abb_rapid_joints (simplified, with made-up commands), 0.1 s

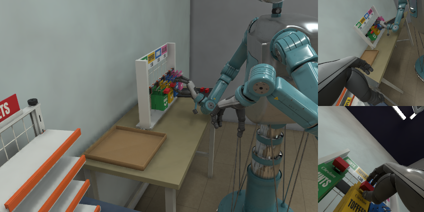R joints 26 29 -74 80 -99 -98 122, 476 -213 203, 95 -29 6, -6 -1 100, 28, tips 15 27 124, 24 69 125, 4 70 125. L joints -21 45 53 129 91 -98 -35, 273 411 273, 0 0 -100, -71 71 0, 70, tips 15 -4 125, 24 -89 126, 7 -90 126. Torso joints 375. Base. Camera 410 1203 703, 10 -91 -40, -99 -10 -4
T_ROB_R: MoveAbsJ [25.7,28.7,-74.5,80.3,-99.5,-98.4,121.6], v10, fine, tool0;
T_ROB_R: g_MoveTo 27.7;
T_ROB_R: Set_thumb [15.5,26.7,123.8];
T_ROB_R: Set_index [24.3,69.0,125.4];
T_ROB_R: Set_middle [4.4,69.7,125.1];
T_ROB_L: MoveAbsJ [-20.7,45.2,53.3,128.7,90.6,-98.0,-34.8], v10, fine, tool0;
T_ROB_L: g_MoveTo 69.8;
T_ROB_L: Set_thumb [15.0,-4.4,124.6];
T_ROB_L: Set_index [23.9,-88.8,125.6];
T_ROB_L: Set_middle [6.7,-89.6,125.7];
Set_torso [375.0];
Set_base [0.0,0.0,0.0];

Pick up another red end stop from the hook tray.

T_ROB_R: g_MoveTo 30.2;
T_ROB_R: Set_thumb [15.4,24.3,124.8];
T_ROB_R: Set_index [24.3,69.9,125.4];
T_ROB_R: Set_middle [6.0,70.1,125.1];
T_ROB_L: g_MoveTo 70.0;
T_ROB_L: Set_thumb [15.1,-4.8,124.5];
T_ROB_L: Set_index [23.9,-89.1,125.6];
T_ROB_L: Set_middle [6.7,-90.0,125.7];
Set_base [0.2,0.0,0.0];
